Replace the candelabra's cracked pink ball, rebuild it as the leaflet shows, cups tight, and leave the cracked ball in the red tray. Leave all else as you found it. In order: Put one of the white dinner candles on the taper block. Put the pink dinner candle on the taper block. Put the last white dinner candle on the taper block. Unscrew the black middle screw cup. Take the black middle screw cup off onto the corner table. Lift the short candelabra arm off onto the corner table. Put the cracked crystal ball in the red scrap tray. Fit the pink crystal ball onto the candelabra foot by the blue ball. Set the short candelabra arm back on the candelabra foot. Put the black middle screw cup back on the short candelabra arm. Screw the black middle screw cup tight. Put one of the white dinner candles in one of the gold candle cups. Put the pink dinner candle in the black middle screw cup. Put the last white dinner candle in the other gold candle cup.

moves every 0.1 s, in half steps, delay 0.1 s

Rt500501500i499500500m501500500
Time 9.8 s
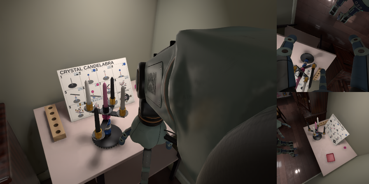C537 R512611321500600499410499456142t500418647i571541647m429541647e517511244

R490498500500502500500t500512500i490494500m510494500
R474492500500504500500
R450486498500510500500t500510499i491495499m509495499
R424480498500514500500t500507499i491495499m509495499
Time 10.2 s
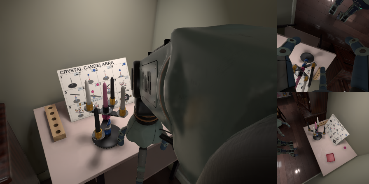C537 R508610321500600499409500458125t500429647i561535647m439535647e517511243

R408474499500516500500t500506500i490495500m510495500
R400472499500520502500t500505500i490494500m510494500
R398472497500520502500t500506500i489494500m511494500
R398472497500520502500t500507500i490494500m510494500
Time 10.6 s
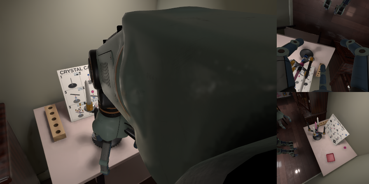C537 R488604321501600500404500471103t500437647i550529647m450529647e516511244

R394470499500520502500t500508500i490494500m510494500
R396472499500520502500t500509500i490494500m510494500
R400472499500518502500t500509500i490494500m510494500
R402474497500518502500t500509500i490494500m510494500
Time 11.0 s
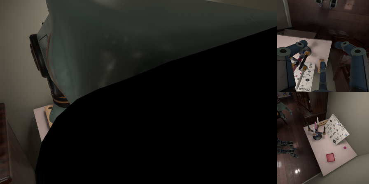C537 R466598320501600500401501485077t500447646i538522647m462522647e512512249

R420478498500516502500t500511500i490494500m510494500
R444486498500510502500t500512500i489494500m511494500
R470492498500506502500t500512500i496497500m504497500
R490496500t500512500i496497500m504497500
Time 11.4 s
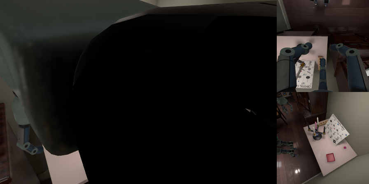C537 R450594320501600500400501495049t500461647i526515647m474515647e506514255

Rt500506500i499499500m501499500
Rt500509497i484491494m516491494
Rt500505500i498499500m502499500
Rt500511497i488493495m512493495
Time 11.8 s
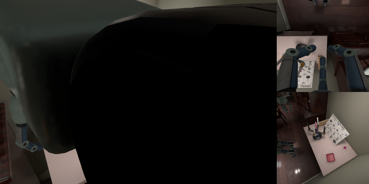C537 R450593320500600500400500496029t500473645i517510644m483510644e505515255

Rt500500501i506504502m494504502 B501499501
B504496502
Rt500496502 B507492504
B511488506
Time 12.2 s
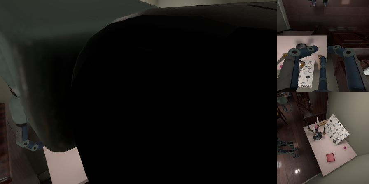C537 R450593320500600500400500495032t500475646i520512646m480512646e506515256

B514485508
B518482510
B521478512
B524475514
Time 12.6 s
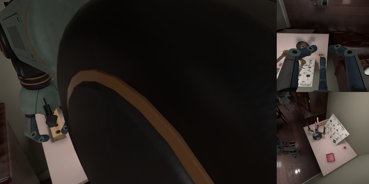C537 R451593328500600500400500493035t500474647i522513646m478513646e508515263

B526473515
B529470516
B531468517
B533466519
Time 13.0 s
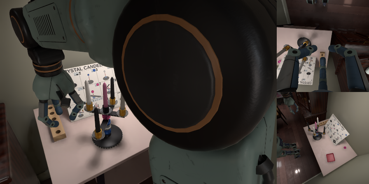C537 R453593341500600500401500488035t500474647i522513646m478513646e513515278

B534465519
B536463520
B537462521
B537462521
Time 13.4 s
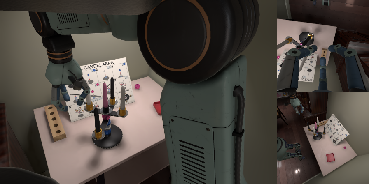C537 R454593357500600500402500482035t500474647i522513646m478513646e517515298

B537462521
B537463521
B536463521
B534464519
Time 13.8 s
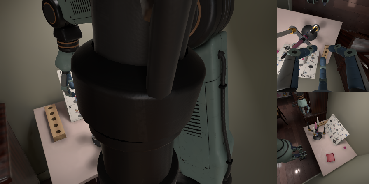C537 R454593375500600500403500476035t500474647i522513646m478513646e521515320

B533466518
B531468517
B529470517
R499500498 B527472516
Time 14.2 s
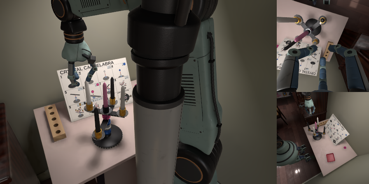C537 R453593390500600500404500471035t500474647i522513646m478513646e523515339

B524475514
B522478512
B518481510
B515484508
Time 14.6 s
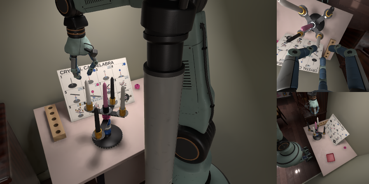C537 R451593401500600500406500467035t500474647i522513646m478513646e524515354

B511488507
B508492505
B504495503
hold
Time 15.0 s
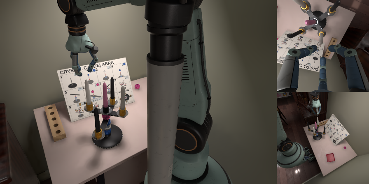C537 R451593406500600500406500465035t500474647i522513646m478513646e524515361

hold
hold
hold
hold
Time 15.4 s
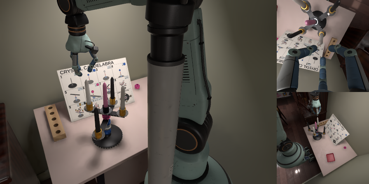C537 R451593406500600500406500465035t500474647i522513646m478513646e524515362

hold
hold
R504514501t500503500i498499500m502499500
R506528502t500508497i491494496m509494496
R507540504t500502500i498499500m502499500
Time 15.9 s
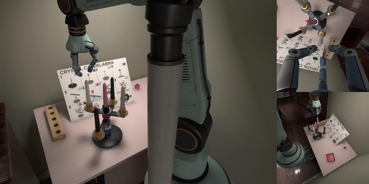C537 R451594406500600500406500465035t500475647i522513646m478513646e524515362

R509548505500498500500t500510496i488493495m512493495
R508560502t500498501i503502502m497502502
R504566501
R500568500
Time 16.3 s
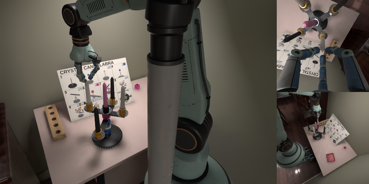C537 R453605407500600500407500464017t500482644i514508644m486508644e523515363

R500566500t500498501
R500552500
R500534500
R500518500
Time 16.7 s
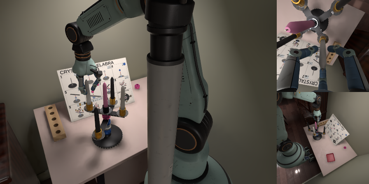C537 R453619407500600500407500464029t500477646i520511646m480511646e519517366

hold
hold
hold
Rt500510500i491495500m509495500
Rt500506498i492495497m508495497
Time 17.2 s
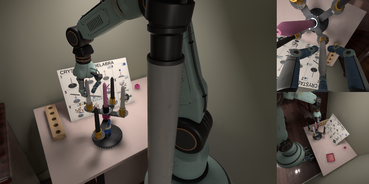C537 R453621407500600500407500464030t500477646i520511646m480511646e518517366

Rt500503500i497498500m503498500
Ri497498501m503498501
Rt500506498i492496497m508496497
Rt500518491i478488486m522488486
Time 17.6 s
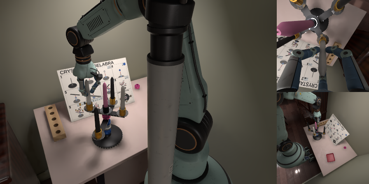C537 R453621407500600500407500464017t500482646i514508646m486508646e518517366

Rt500527483i469482473m531482473
Rt500526483i469482473m531482473
Rt500525484i470482474m530482474
hold
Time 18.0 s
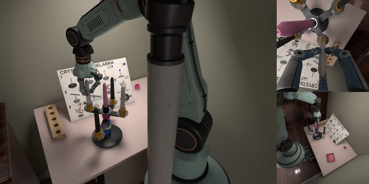C537 R453621407500600500407500464011t500486645i511507645m489507645e518517366

hold
R500490500
R500480500
R500470500
R500466500
R500468500
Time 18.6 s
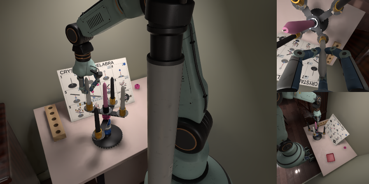C537 R453618407500600500407500464011t500486645i511507645m489507645e519517366

R502476501
R500488500
hold
hold
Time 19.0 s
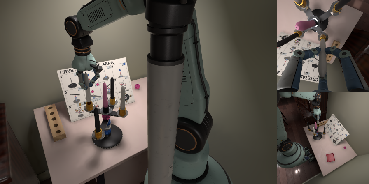C537 R453612407500600500407500464011t500486645i511507645m489507645e521516364

hold
R495490503500504500500
R484486505500510500500
R461506511500514500500
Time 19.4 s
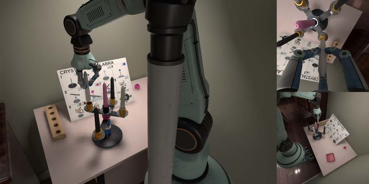C537 R452611407500600500406500466011t500486645i511507645m489507645e521516364

R440530516500518500500
R430550522500520500500
R428562521501520503500
R429568519501518503500
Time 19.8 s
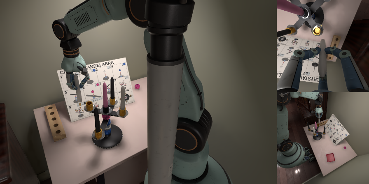C537 R439619411501600500402501480011t500486645i511507645m489507645e510521370

R431566520501516503500
R431566520501516503500
R431566520502518501500
R431568520502518501500
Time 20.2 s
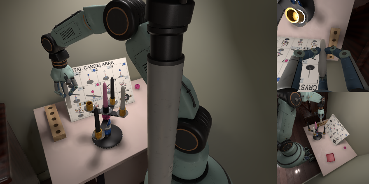C537 R424633415500600501400500492011t500486645i511507645m489507645e495533377

R431570520501518503500
R431568520501516503500
R431566520501516503500
R433564518501516503500
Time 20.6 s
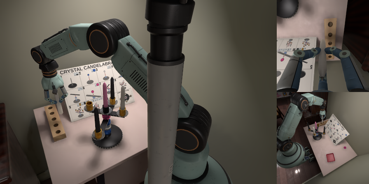C537 R409648419501600501400501505011t500486645i511507645m489507645e481549382

R442558517501514503500
R456544513501512503500
R470526509501508503500
R486512504
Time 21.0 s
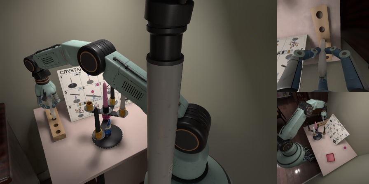C537 R397659423500600502401500515011t500486645i511507645m489507645e472567385

hold
hold
R499504504498500499500
R498512506496500499500
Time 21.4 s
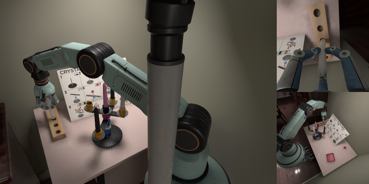C537 R396660423500600502401500516011t500486645i511507645m489507645e471570385

R498520506
R499524502
R500528500
R500532500501500498500
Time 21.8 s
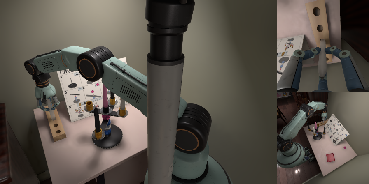C537 R396665424500600500401500516011t500486645i511507645m489507645e470574387

R500528500
R498518499
R501510498
hold
